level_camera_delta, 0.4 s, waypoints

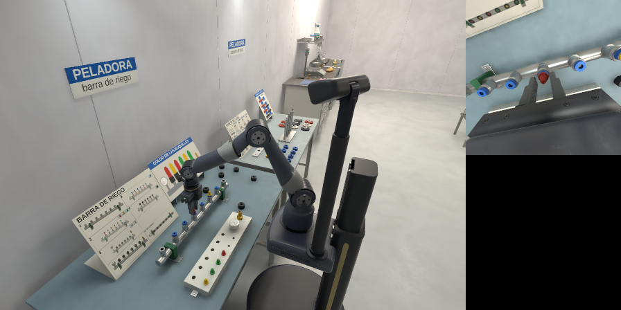R -196 800 949, -1 100 0, 43 0 90, 28. Base. Camera 925, 0 47 88, 100 1 0

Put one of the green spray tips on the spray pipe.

R502478496500500500500
